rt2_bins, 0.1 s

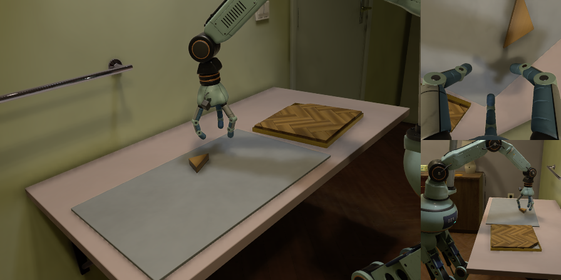R 415 420 80, -1 -6 -100, 90 44 -4, 77, tips 0 -47 146, 41 24 146, -40 23 146. Base. Camera -490 782 478, 86 -32 -40, -38 -92 -9

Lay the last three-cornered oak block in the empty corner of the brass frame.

0 121 143 124 130 128 142 116 128 128 128 128 128 128 128 128 128 128 128 128
